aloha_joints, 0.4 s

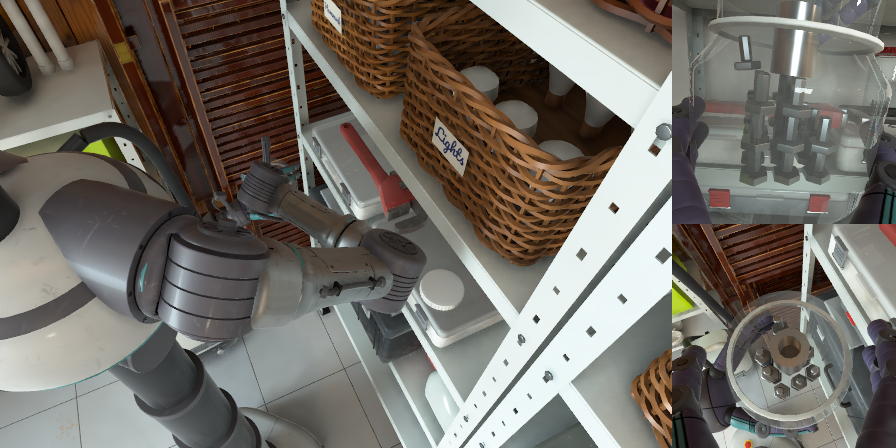R joints 44 35 105 117 11 61 -33, 365 -30 189, 69 37 -63, 47 -88 0, 83, tips 0 -48 96, 8 48 97, -8 48 96. L joints 42 10 68 50 -100 67 76, 368 -23 127, 68 -68 26, -70 -71 0, 82, tips 0 47 96, 8 -46 97, -8 -46 97. Torso joints 684. Camera -135 -371 801, 56 24 -79, 36 -93 -3
[0.726, 0.182, 1.179, 0.879, -1.739, 1.167, 1.330, 0.98, 0.000, 0.047, 0.096, 0.008, -0.046, 0.097, -0.008, -0.046, 0.097, 0.771, 0.618, 1.828, 2.042, 0.184, 1.063, -0.573, 1.00, 0.000, -0.048, 0.096, 0.008, 0.048, 0.097, -0.008, 0.048, 0.096, 0.684]

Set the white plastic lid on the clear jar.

[0.726, 0.183, 1.179, 0.882, -1.738, 1.166, 1.329, 0.80, 0.000, 0.009, 0.098, 0.008, -0.012, 0.097, -0.008, -0.014, 0.098, 0.820, 0.638, 1.841, 2.117, 0.243, 1.132, -0.574, 1.00, 0.000, -0.050, 0.096, 0.008, 0.049, 0.097, -0.008, 0.049, 0.097, 0.684]
